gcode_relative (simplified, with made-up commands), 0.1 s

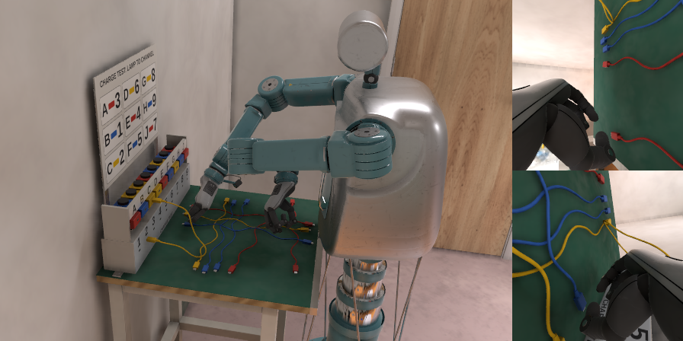R 546 -14 27, 57 7 -82, -12 99 0, 10, tips 17 29 106, 18 64 108, 6 43 74. L 239 60 74, -46 34 -82, -58 -81 -1, 10, tips 17 -29 106, 17 -65 108, 7 -43 74. Base. Camera 155 1277 847, 13 -89 -43, -98 -17 5

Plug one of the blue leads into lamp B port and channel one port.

T1 G91 G1 X0.0 Y0.0 Z0.0 A0.0 B0.0 C0.0 S9.7
T2 G91 G1 X-8.4 Y-10.6 Z-3.0 A0.2 B0.0 C4.3 S9.8
